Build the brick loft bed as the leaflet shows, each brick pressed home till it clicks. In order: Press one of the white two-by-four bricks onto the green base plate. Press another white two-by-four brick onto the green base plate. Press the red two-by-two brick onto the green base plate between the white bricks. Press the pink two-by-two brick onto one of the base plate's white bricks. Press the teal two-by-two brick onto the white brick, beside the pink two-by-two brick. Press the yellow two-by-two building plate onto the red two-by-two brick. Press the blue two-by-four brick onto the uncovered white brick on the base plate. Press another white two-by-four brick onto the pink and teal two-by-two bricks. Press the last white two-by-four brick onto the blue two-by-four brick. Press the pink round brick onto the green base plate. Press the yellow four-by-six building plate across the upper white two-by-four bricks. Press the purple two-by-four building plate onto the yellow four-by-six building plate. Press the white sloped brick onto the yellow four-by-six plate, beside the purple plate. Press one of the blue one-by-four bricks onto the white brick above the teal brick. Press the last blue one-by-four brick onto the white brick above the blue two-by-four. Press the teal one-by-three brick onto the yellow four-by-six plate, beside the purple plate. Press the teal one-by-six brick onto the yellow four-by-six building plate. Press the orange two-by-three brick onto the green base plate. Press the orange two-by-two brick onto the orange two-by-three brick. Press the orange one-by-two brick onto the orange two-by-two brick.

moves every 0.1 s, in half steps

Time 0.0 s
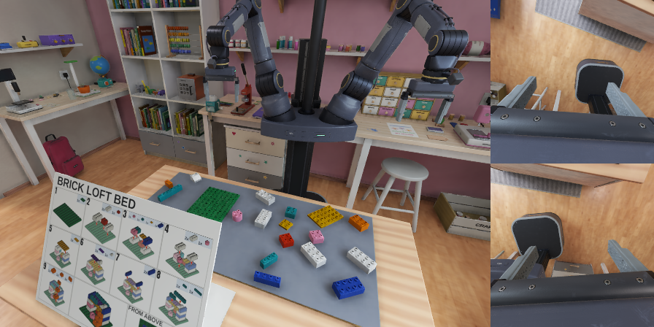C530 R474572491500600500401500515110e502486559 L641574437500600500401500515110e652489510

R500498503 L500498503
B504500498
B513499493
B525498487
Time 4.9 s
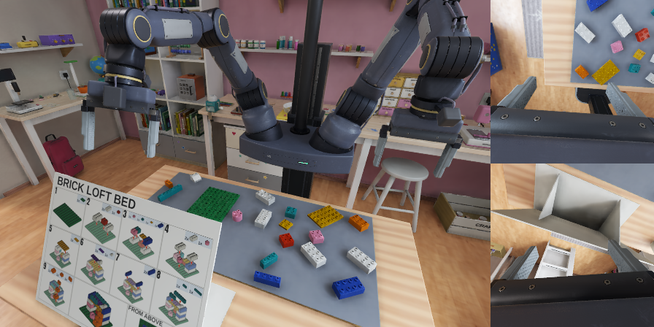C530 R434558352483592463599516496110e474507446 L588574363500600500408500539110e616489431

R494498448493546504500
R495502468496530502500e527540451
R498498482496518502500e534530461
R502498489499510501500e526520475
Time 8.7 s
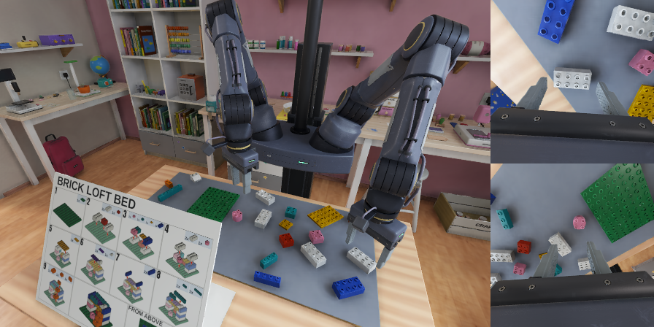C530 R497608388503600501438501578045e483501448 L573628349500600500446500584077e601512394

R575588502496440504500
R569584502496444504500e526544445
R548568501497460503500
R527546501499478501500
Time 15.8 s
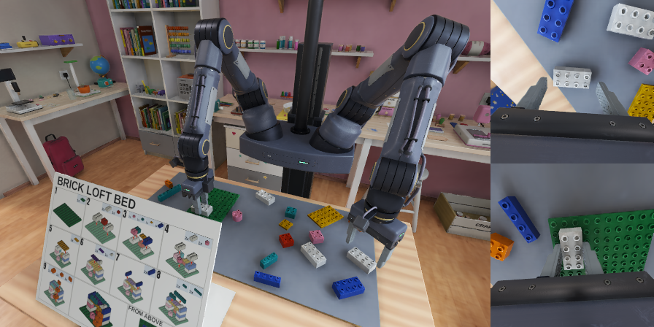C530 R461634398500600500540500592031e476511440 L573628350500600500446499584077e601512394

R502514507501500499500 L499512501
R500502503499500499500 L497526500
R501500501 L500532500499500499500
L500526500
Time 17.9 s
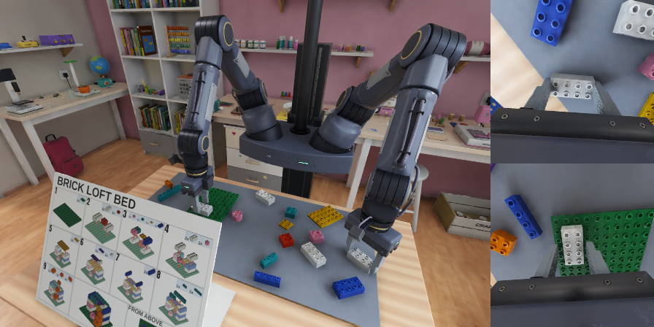C530 R461630398500600500538500592043e476508443 L573635349500600500446500584063e599515391

R487464537500454500500
R482476552500442500500
R479484554500438500500
R478486556500436500500
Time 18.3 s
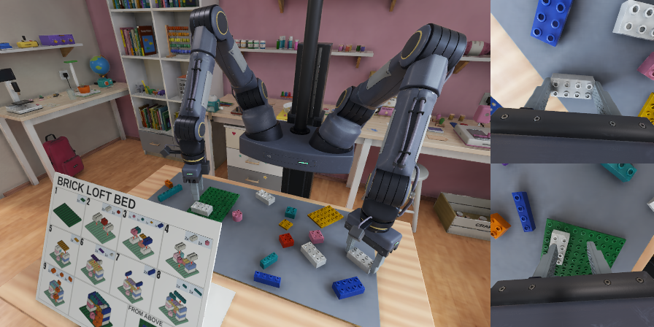C530 R458624407500600500500500600046e471503453 L573635349500600500446500584063e599515391

R478484556500436500500
R478484556500436500500
R478486556500436500500 L501496501
R478486556500436500500 L500476503
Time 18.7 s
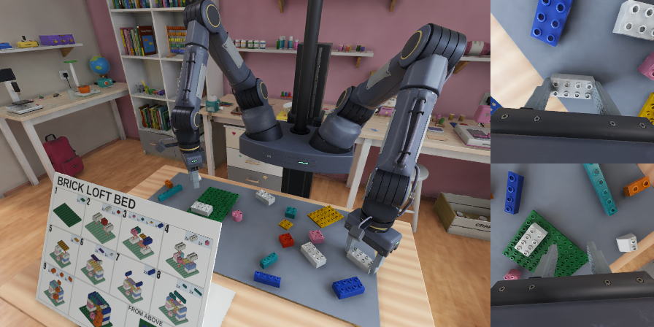C530 R453621419500600499454501589046e464499464 L573635349500600500446500584063e599515391

R478486556500436500500 L496458504500498500500
R478484559501436501500 L474452519500496500500
R478486559501436501500 L448460539500492500500
R479486554500436500500 L420478559500486500500
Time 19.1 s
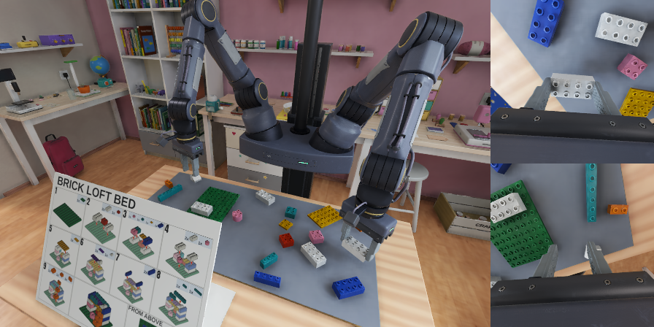C530 R448619429500600500422500563046e461497476 L569627352500600500444500583063e597509396

R478486556500436500500 L401492571500482500500
R478486556500436500500 L392498577501482501500
R478486556500436500500 L392498577501482501500
R478484556501434501500 L391500579501482501500
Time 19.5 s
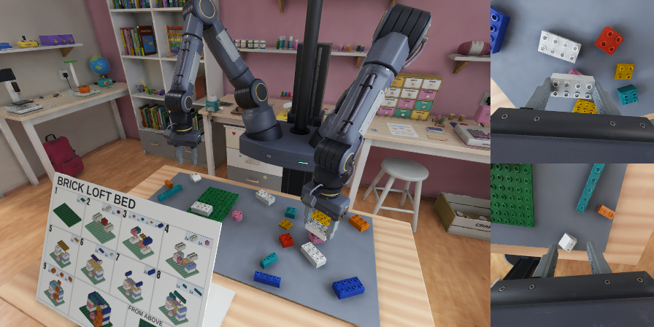C530 R443616443500600499401500515046e460495488 L545625369500600500433500574063e582506401

R479484557501434501500 L392500577500482500500
R479484557500434500500 L392500577500482500500
R478486556500436500500 L391498576500482500500
R478486556500436500500 L391498576500482503500
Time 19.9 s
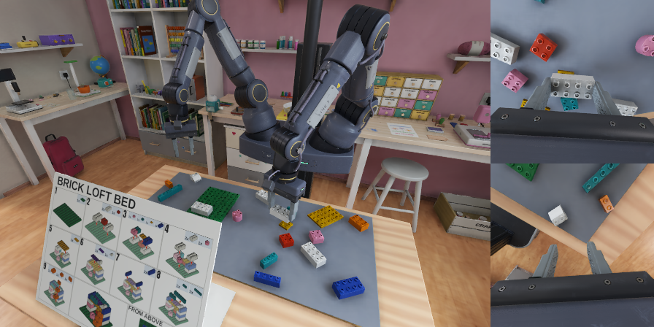C530 R439613453500600500404500473046e463493497 L524626383501600500425501566063e564506409

R478484556500434500500 L392500577500482503500
R479484557501434501500 L392500577500482500500
R479486557501434501500 L391498579500482500500
R481486556500436500500 L394498576501482501500
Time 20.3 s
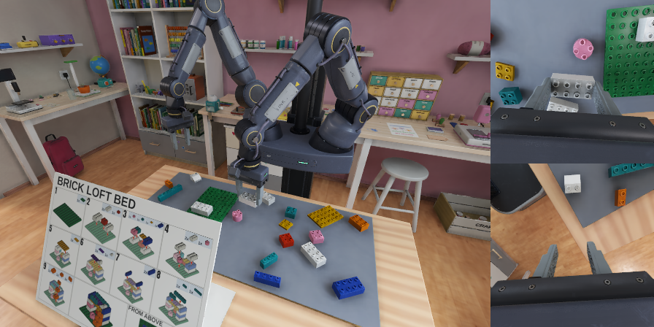C530 R433610466500600500431500428046e467491503 L498626402501600500416501554063e548510420

R481486553500438500500 L394498576500482503500
R487498537500456500500 L398500571499482501500
R494510521500474500500 L406504568499484501500
R499510510 L432518549501490501500
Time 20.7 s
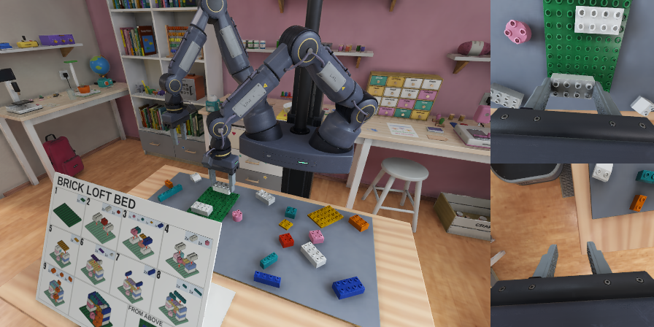C530 R430610475501600500459500409046e468490505 L475626418500600500409501542063e534517432

R502502504501496501500 L467530524501494501500
R503498500 L490528507
L499516501
hold
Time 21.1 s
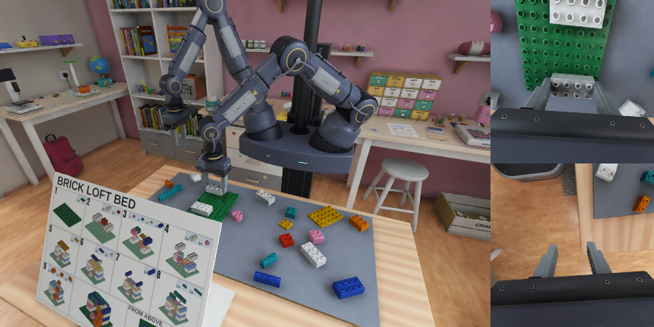C530 R429610475500600500460501408046e468490505 L471631421500600500408500540063e529522433

hold
hold
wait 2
L506498500
R503498500
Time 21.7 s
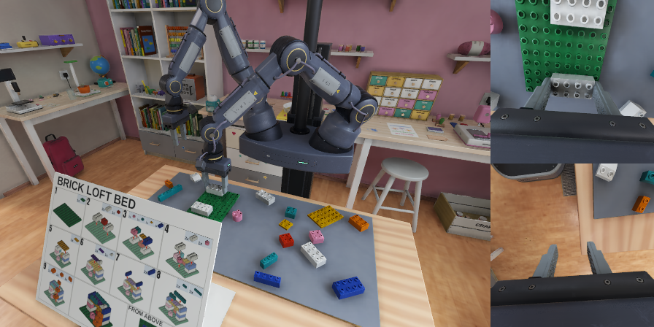C530 R429610475500600500460501408046e468490505 L471631421500600500408500540063e530522433

hold
hold
hold
L501502499
L501504496
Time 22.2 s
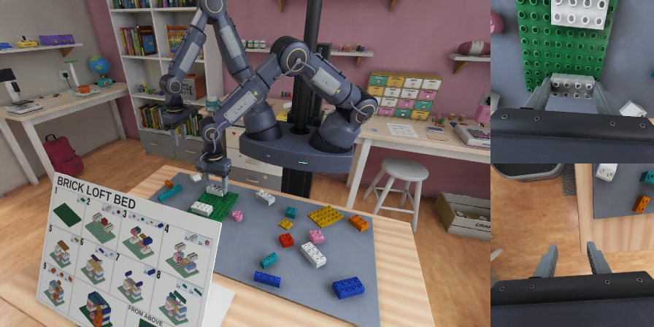C530 R430610475500600500460501408046e468490505 L471632420500600500408500540063e530522433

L501506496
L501508499
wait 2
L506512503500502500500
L509522503500502497500
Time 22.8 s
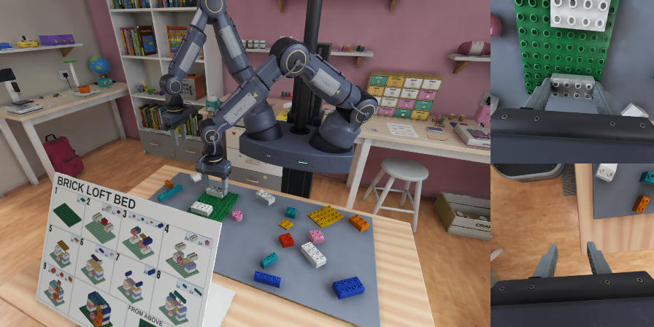C530 R430610475500600500460500408046e468490505 L471633420500600500408500540063e529523432

L511532502
L513538504
L514536502501500496500
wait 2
R501498499 L509518503501500499500
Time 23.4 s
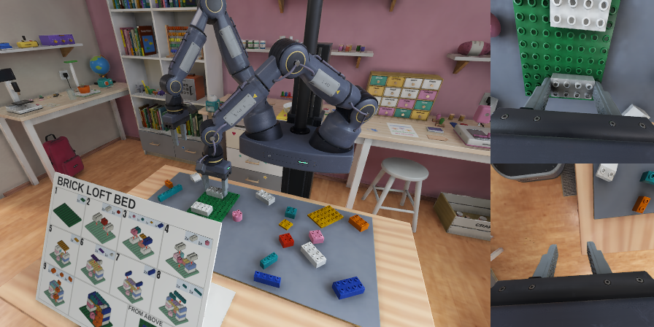C530 R430610475500600500460500408046e468490505 L471634420500600500408500540063e529524432

L504504501500500500512
L503500500
hold
hold
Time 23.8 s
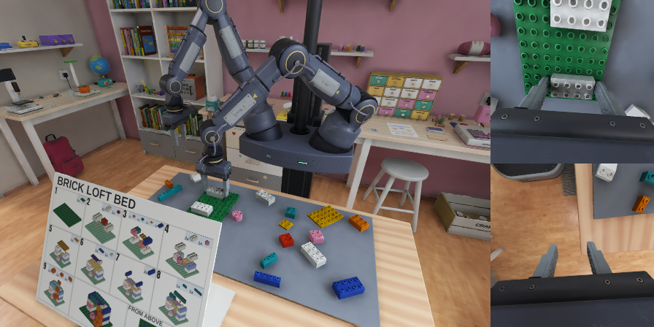C530 R430610475500600500460501408046e468490505 L471634420500600500408500540072e529524433

hold
hold
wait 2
L500478503
L503458503500500500471
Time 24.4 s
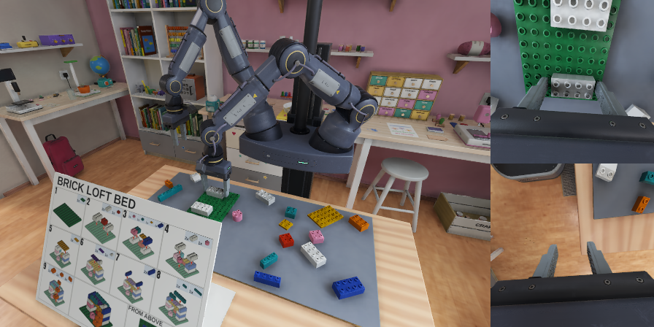C530 R430610475500600500460501408046e468490505 L471633420500600500408500540075e529523433

L517452488500494500500
L539462468500486500500
L564478440500478500500
L585492421500472500500
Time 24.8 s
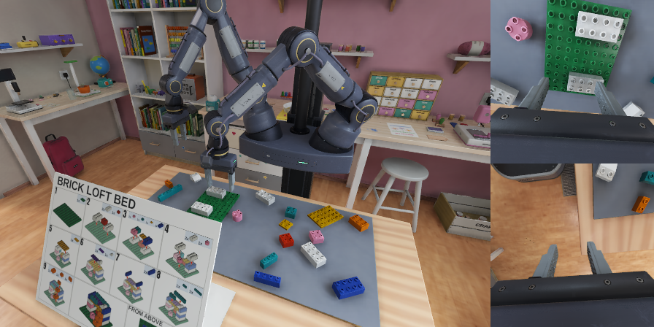C530 R430610475500600500460501408046e468490505 L478625413500600500405500531065e536515430

L595500411500468500500
L599500409500466500500e553478449
L599500409500464500500
L599502409500466500500
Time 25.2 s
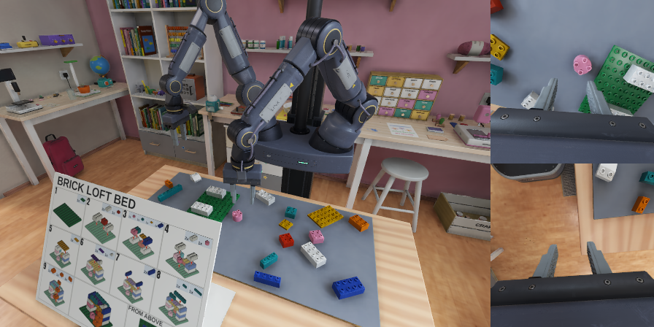C530 R430610475500600500460501408046e468490505 L498625394500600500400500507046e547510420

L599502409500466500500
L595502411500466500500
L593502412500466500500
L586504419500470500500
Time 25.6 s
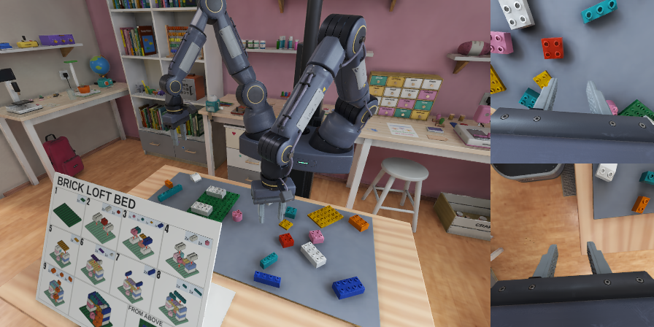C530 R430610475500600500460501408046e468490505 L516626376500600500401500485046e557509410

L559510446500480500500
L533516471499488499500
L514512491
hold
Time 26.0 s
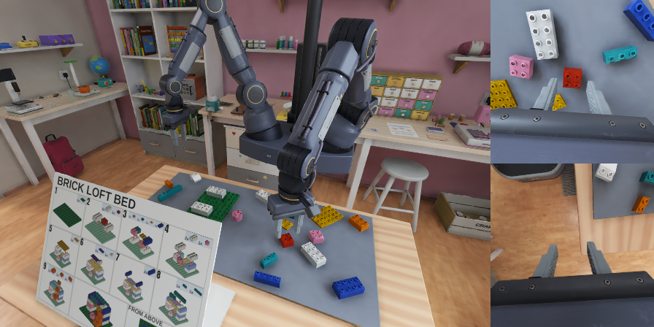C530 R430610475500600500460501408046e468490505 L527628366500600500404500472046e561511406

hold
hold
L501512501
L501526501
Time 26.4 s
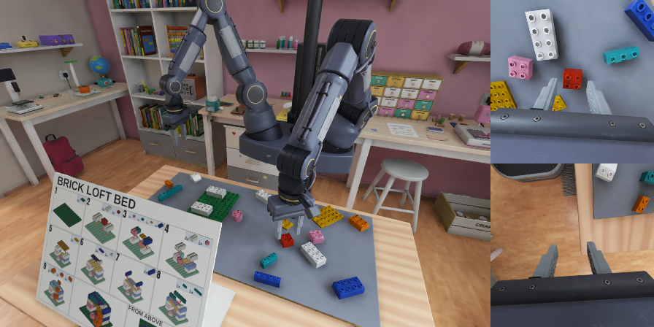C530 R430610475500600500460501408046e468490505 L527629366500600500404500472046e560512406

L503532500
L503530500
L503518500
hold
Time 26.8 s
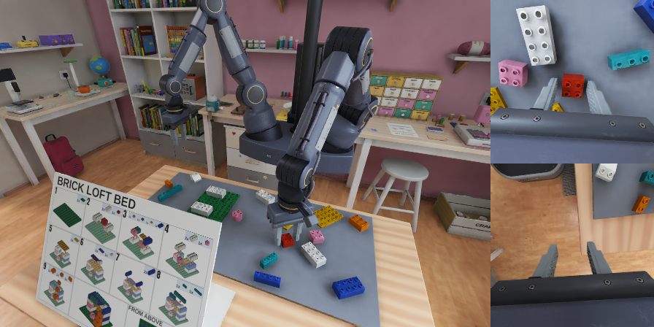C530 R430610475500600500460501408046e468490505 L527635366501600500404501472046e558515403

hold
L501498501499500501460
L501498501499500501460
L501498501500500500460
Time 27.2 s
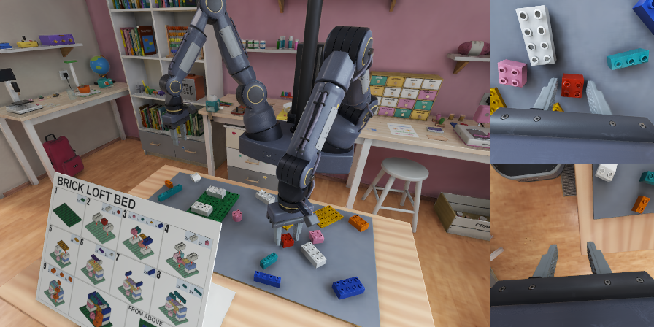C530 R430610475500600500460501408046e468490505 L526635366500600499404500472046e558515404

hold
L504500501500500500460
hold
hold
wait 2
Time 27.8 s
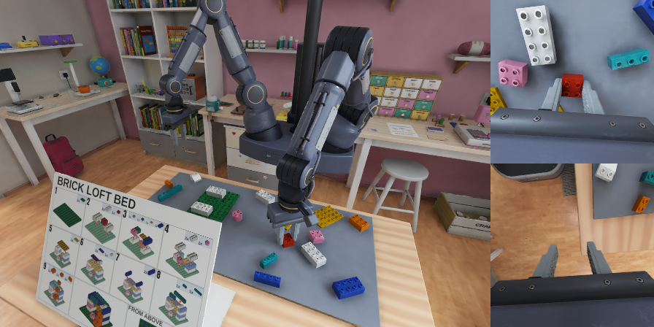C530 R430610475500600500460501408046e468490505 L527635366500600500404500472031e558515403

hold
L501478501
L499458504
L482452513501506501500
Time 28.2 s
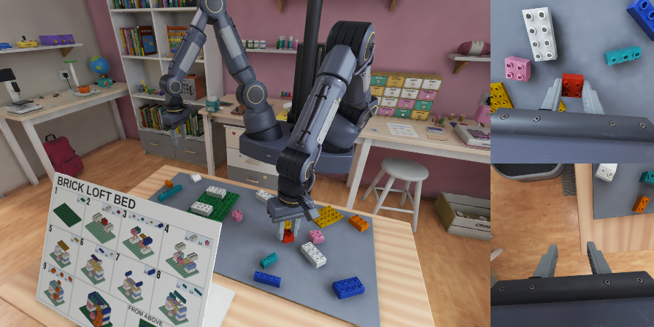C530 R430610475500600500460501408046e468490505 L526631366500600500404500472031e559513405

L461458530501514501500
L431474550500522500500
L407488567500528500500
L395496574500532500500
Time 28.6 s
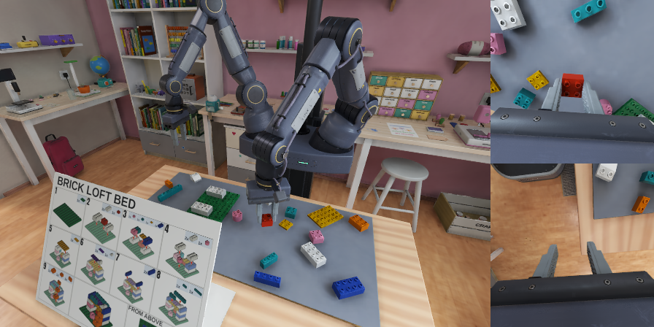C530 R430610475500600500460501408046e468490505 L510625378500600500401500490031e554511411

L394496576499534501500
L395498574499534501500
L395498574500534500500
L392496577500534500500
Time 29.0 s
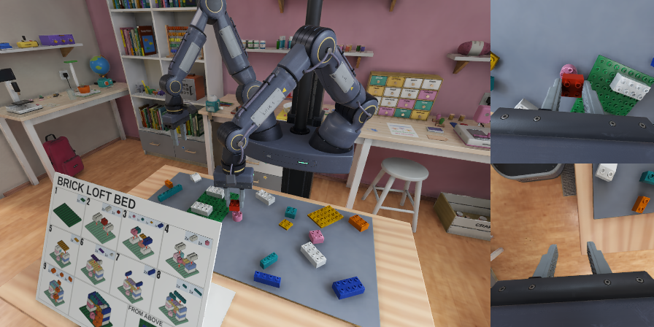C530 R430610475500600500460501408046e468490505 L487625394501600500401501515031e542515419

L394496576501534501500
L395500574501534501500
L407508567499530501500
L436522547499520501500
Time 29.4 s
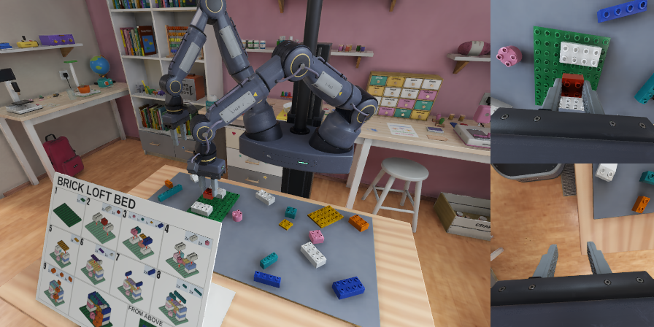C530 R430610475500600500460501408046e468490505 L465626409500600500407500537031e531525427

L467534527500512503500
L490528507501504501500
L499514501
hold
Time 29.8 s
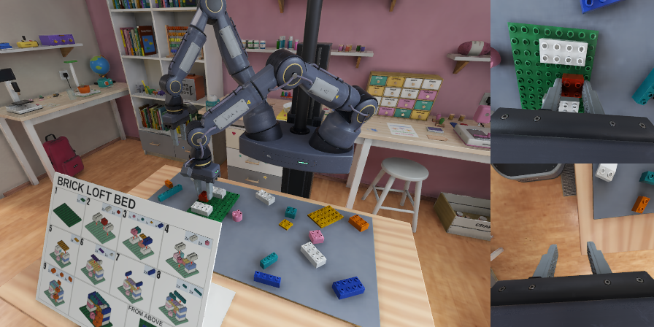C530 R430610475500600500460501408046e468490505 L463631411500600500408500540031e527531428

L503500500
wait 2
L503502500
L503506500
L503508500
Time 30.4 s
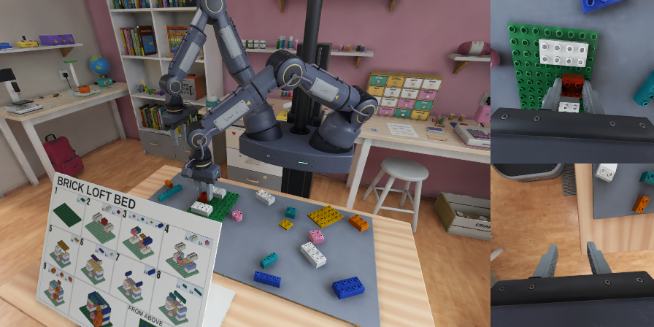C530 R430610475500600500460501408046e468490505 L463632410500600500408500540031e526531428

L503508500
L501506501
hold
hold
L504512501
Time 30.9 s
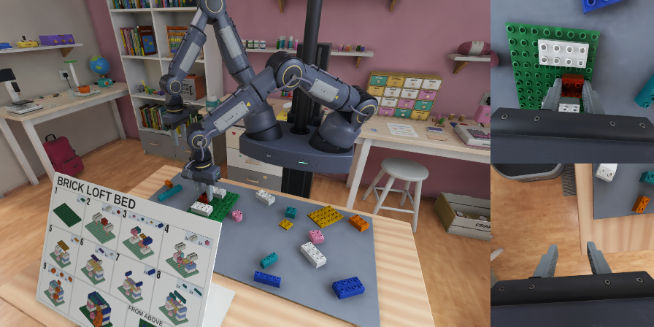C530 R430610475500600500460501408046e468490505 L463633410500600500408500540031e526532428

L509520503500500500500
L510528504500500497500
L510534504
L511532502501500496500
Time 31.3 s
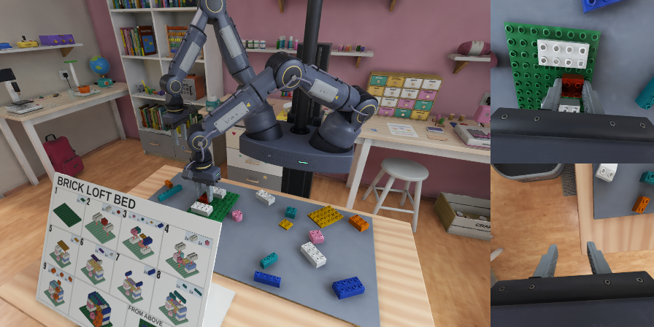C530 R430610475500600500460500408046e468490505 L463634410500600500408500540031e526532428

hold
hold
L507516501501500499500
L503502500500500500512
L501500501
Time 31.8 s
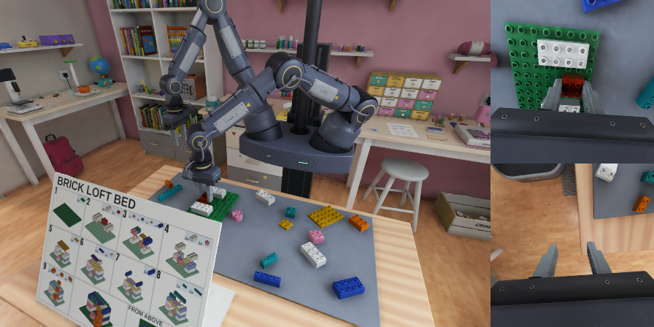C530 R430610475500600500460501408046e468490505 L463634410500600500408500540031e526532428

hold
hold
hold
hold
L501476501
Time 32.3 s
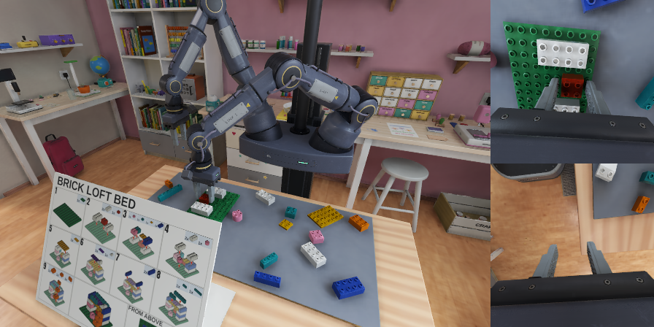C530 R430610475500600500460501408046e468490505 L463634410500600500408500540043e526532428

L503456500500498500503
L525454491500494500500
L557464474500490500500
L589480457500484500500
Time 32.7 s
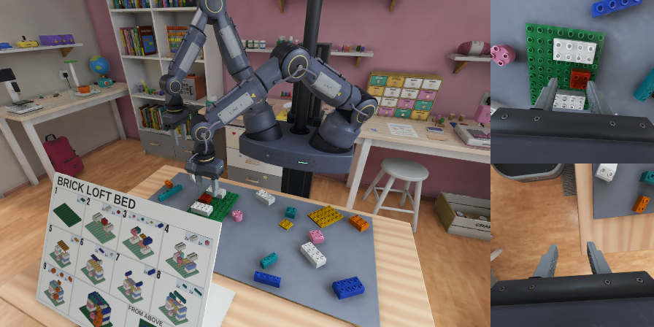C530 R430610475500600500460501408046e468490505 L466626409500600500407500537046e531524427

L613494447500480500500
L623500445500478500500
L627500443500478500500
L624500443500478500500
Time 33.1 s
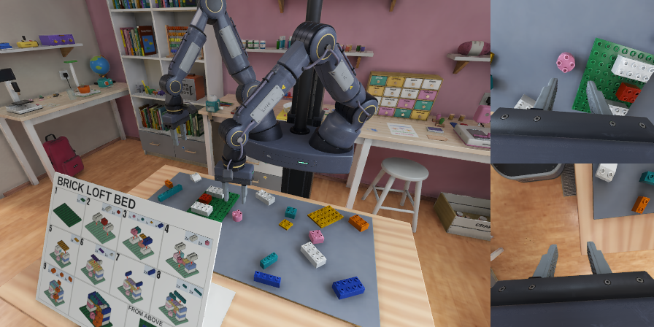C530 R430610475500600500460501408046e468490505 L492625396500600500402500521046e544512421

L624502443500478500500
L621502444500478500500
L623500445500478500500
L623500445501478499500
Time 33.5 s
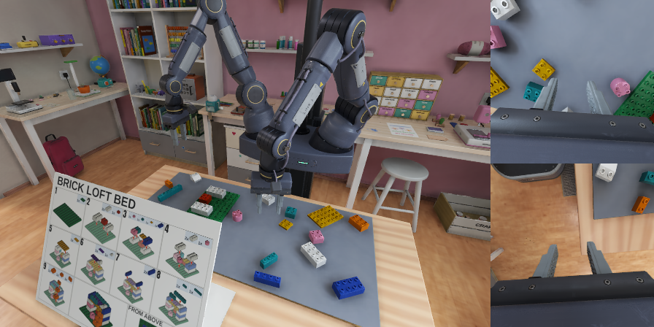C530 R430610475500600500460501408046e468490505 L515625385499600500400499507046e558506414

L624500443501476499500
L621502444500476500500
L611504448499480499500
L579510465499486499500
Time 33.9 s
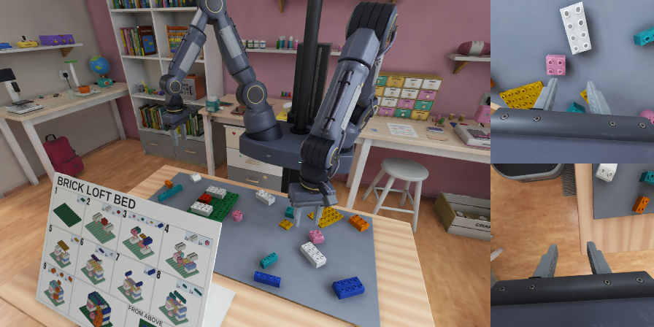C530 R430610475500600500460501408046e468490505 L543626372500600500401500488046e572504407

L542516482500492500500
L518512492
hold
hold
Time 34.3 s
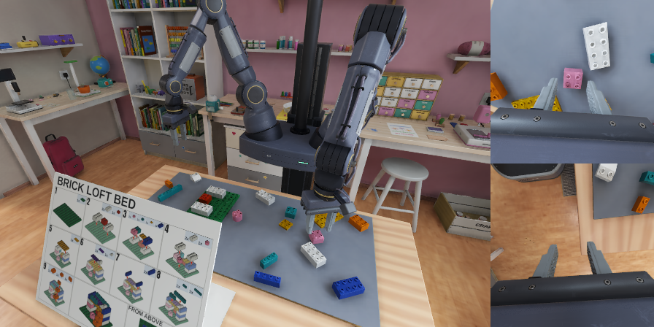C530 R430610475500600500460501408046e468490505 L549628369500600500401500485046e574505405

hold
hold
hold
L501512501
L501526501
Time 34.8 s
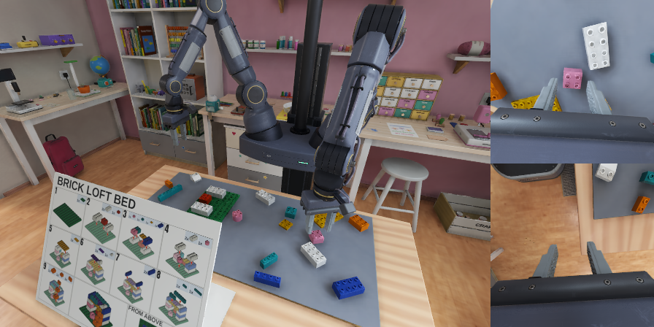C530 R430610475500600500460501408046e468490505 L549629369500600500401500485046e574505405

L501534501
L501530501
L503518500
L503506500
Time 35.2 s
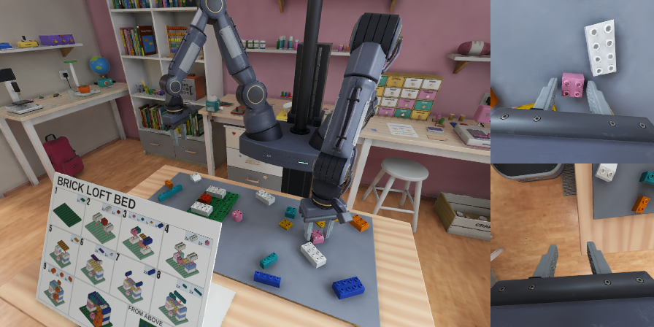C530 R430610475500600500460501408046e468490505 L549635369500600500401500485046e572509402

hold
L501498501500500500460
L501498501500500500460
L501498501500500500460
L503500500500500500460
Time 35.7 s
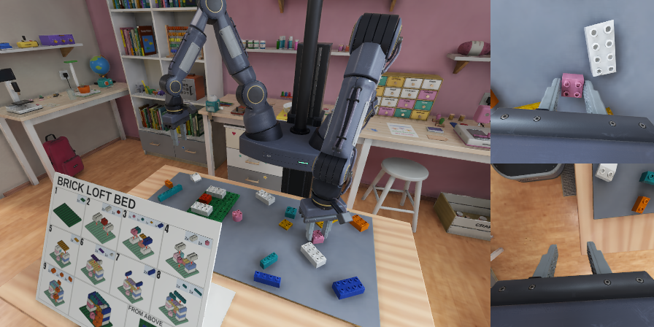C530 R430610475500600500460501408046e468490505 L549635369500600500401500485032e572509402

L503500500500500500469
hold
hold
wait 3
L501480501
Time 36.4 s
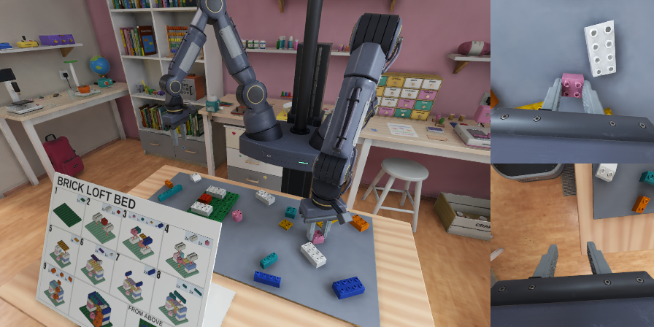C530 R430610475500600500460501408046e468490505 L549635369500600500401500485031e572509402

L500462503
L485452508499502501500
L462456514500508500500
L427470525500514500500
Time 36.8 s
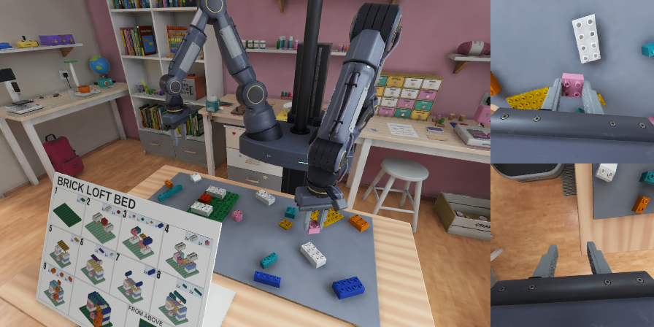C530 R430610475500600500460501408046e468490505 L543626371500600500401500488031e573504407

L399486532500520500500
L385496538500522500500e441516516
L385496538500522500500e441520516
L381496539499524501500e438524519
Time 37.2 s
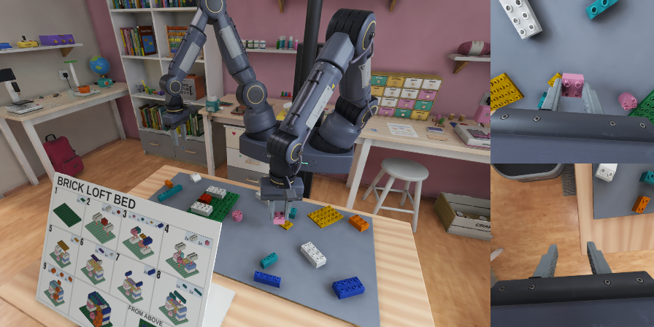C530 R430610475500600500460501408046e468490505 L518625379500600500400500505031e561507411

L380494541499524501500
L384496539500524500500
L385496538500522500500
L381496539500524503500
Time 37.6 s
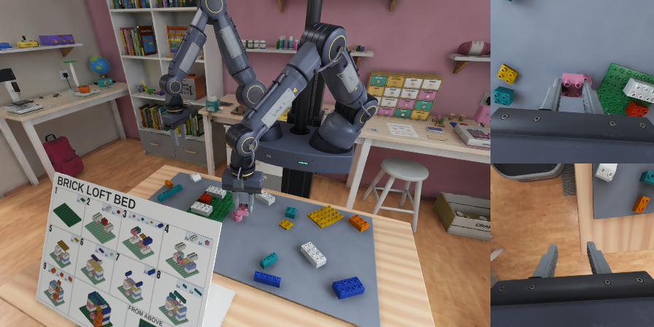C530 R429610475500600500460501408046e468490505 L493624387501600500402501522031e547514415

L384494539500524503500
L388494538499522501500
L392498536500520500500
L420506527500516500500
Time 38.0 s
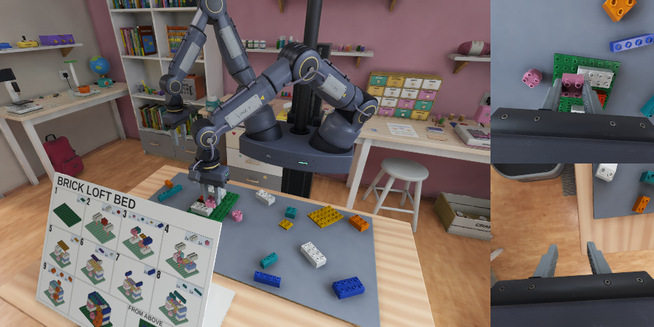C530 R430610475500600500460501408046e468490505 L471623394501600500407501536031e534525420

L457514514500510503500
L483514506
L496510502
L500504500
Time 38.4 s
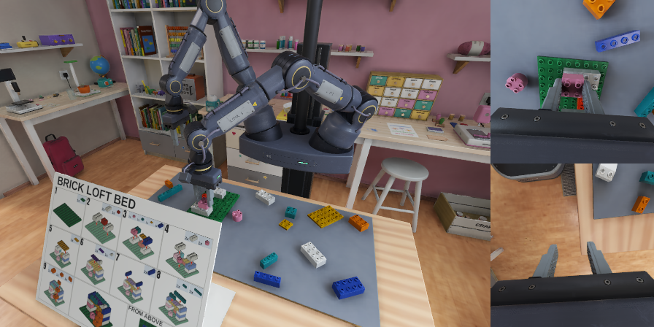C530 R430610475500600500460501408046e468490505 L465627396500600500408500540031e530531421

hold
hold
L504502501
L504504501
L504508501
